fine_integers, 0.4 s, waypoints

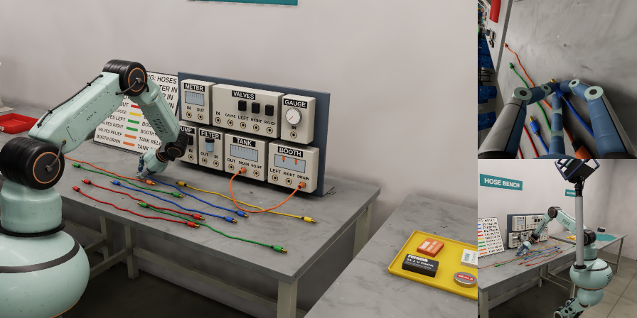R 562 186 20, 11 78 -62, -10 -61 -79, 11, tips 0 -11 147, 13 6 146, -14 7 147. Base. Camera -787 -1092 748, 79 50 -35, 53 -85 1
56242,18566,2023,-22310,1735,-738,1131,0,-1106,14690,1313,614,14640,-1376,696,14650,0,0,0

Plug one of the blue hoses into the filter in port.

56632,17888,4950,-22313,1731,-735,0,0,-1172,14614,173,403,14108,-313,553,14213,8,0,2
